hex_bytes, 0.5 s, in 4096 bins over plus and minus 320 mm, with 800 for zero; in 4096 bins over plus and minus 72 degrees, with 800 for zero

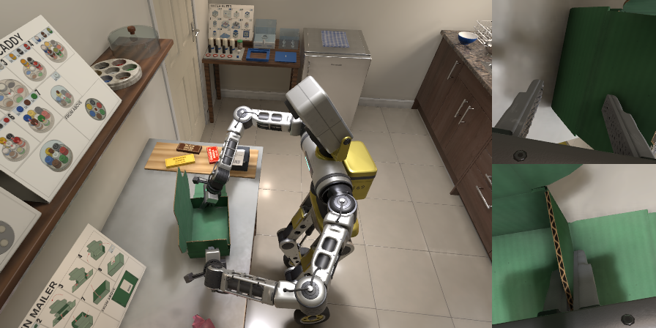R -202 1137 867, -46 88 -7, -15 0 99, 2. L -130 1060 561, -17 72 68, -5 -69 72, 62. Base. Camera 1156, 0 71 71, 100 0 0

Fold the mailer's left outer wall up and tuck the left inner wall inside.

800800800800800800FF784C8F28F98578CD8C47F3800800800
